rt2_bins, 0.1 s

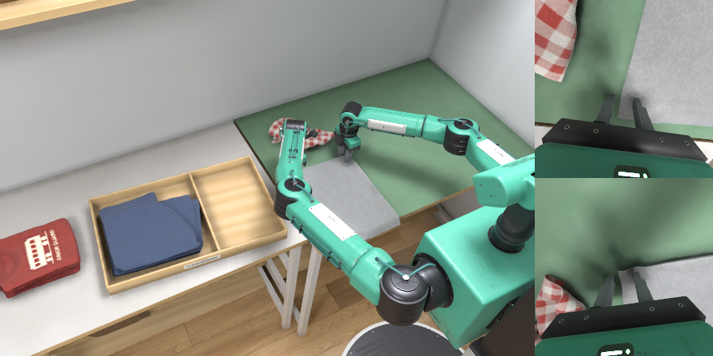R 754 -82 793, -3 0 -100, -100 -1 3, 36. L 767 137 793, -4 0 -100, -100 0 4, 34. Base. Camera -241 778 2166, 57 -30 -76, -44 -90 3

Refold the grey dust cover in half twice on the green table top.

0 128 128 127 128 128 128 182 128 128 128 128 128 128 186 128 128 128
